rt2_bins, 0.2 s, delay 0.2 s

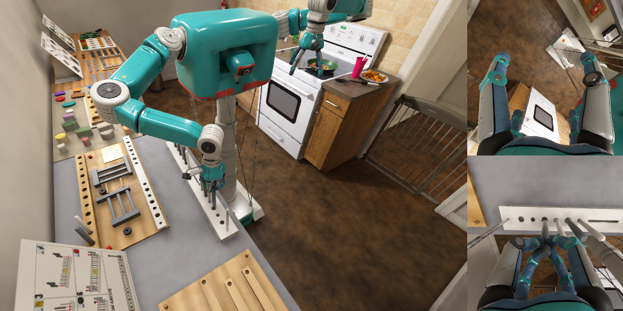R 435 -330 160, 0 -1 -100, -69 73 -1, 10, tips 0 -12 122, 12 0 121, 0 12 121, -12 0 121. L 330 151 445, 0 0 -100, 0 -100 0, 126, tips 0 73 123, 73 0 123, 0 -73 123, -73 0 123. Base. Camera 858 -546 764, -59 42 -69, 56 83 3

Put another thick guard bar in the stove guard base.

0 128 128 126 128 128 128 255 128 128 128 128 128 128 128 128 128 128 128 128 128 128 128 128 128 128 0 128 128 128 128 128 128 128 128 128 128 128 128 128 128 128
